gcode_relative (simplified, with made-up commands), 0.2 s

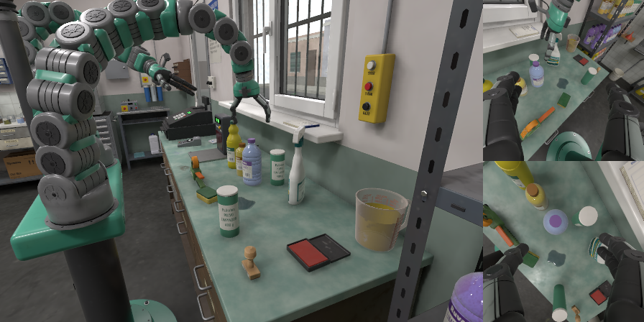R 632 -148 284, 22 15 -96, 80 -60 9, 107, tips 0 -63 146, 12 61 147, -12 61 147. L 416 8 397, 51 -71 -49, -75 -65 16, 126, tips 0 75 145, 12 -74 147, -12 -74 147. Camera 201 -1011 464, 38 86 -34, 91 -42 -4

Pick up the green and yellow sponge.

T1 G91 G1 X-28.8 Y1.0 Z-7.1 A0.3 B1.2 C7.7 S100.6
T1 M100 (thumb) 0.0 2.5 0.1
T1 M100 (index) 0.0 -2.6 0.0
T1 M100 (middle) 0.0 -2.7 0.1
T2 G91 G1 X0.0 Y-0.2 Z0.0
